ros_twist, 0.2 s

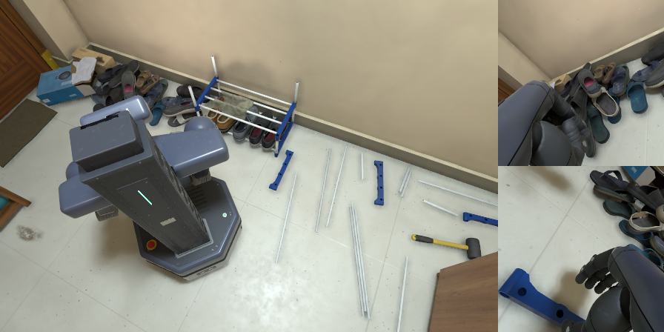R 488 -11 107, 0 1 -100, 77 64 0, 49, tips 15 16 124, 21 79 126, 4 80 125, -12 80 122, -27 82 109. L 539 201 373, 33 -10 -94, -90 28 -34, 0, tips 21 -44 80, 17 -47 124, 7 -43 74, -10 -40 66, -22 -38 60. Base. Camera -572 -179 1586, 46 -14 -88, -38 -92 -5

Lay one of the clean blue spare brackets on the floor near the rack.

right_twist: {linear: {x: 0.099, y: -0.161, z: -0.008}, angular: {x: -0.01, y: 0.00, z: -0.03}}
right_gripper: {position: 0.050}
right_thumb: {thumb_x: 0.000, thumb_y: 0.000, thumb_z: 0.000}
right_index: {index_x: 0.000, index_y: 0.000, index_z: 0.000}
right_middle: {middle_x: 0.000, middle_y: 0.000, middle_z: 0.000}
right_ring: {ring_x: 0.000, ring_y: 0.000, ring_z: 0.000}
right_little: {little_x: 0.000, little_y: 0.000, little_z: 0.000}
left_twist: {linear: {x: 0.000, y: 0.000, z: 0.000}, angular: {x: 0.00, y: 0.00, z: 0.00}}
left_gripper: {position: 0.000}
left_thumb: {thumb_x: 0.000, thumb_y: 0.000, thumb_z: 0.000}
left_index: {index_x: 0.000, index_y: 0.000, index_z: 0.000}
left_middle: {middle_x: 0.000, middle_y: 0.000, middle_z: 0.000}
left_ring: {ring_x: 0.000, ring_y: 0.000, ring_z: 0.000}
left_little: {little_x: 0.000, little_y: 0.000, little_z: 0.000}
cmd_vel: {linear: {x: 0.000, y: 0.000}, angular: {z: 0.00}}
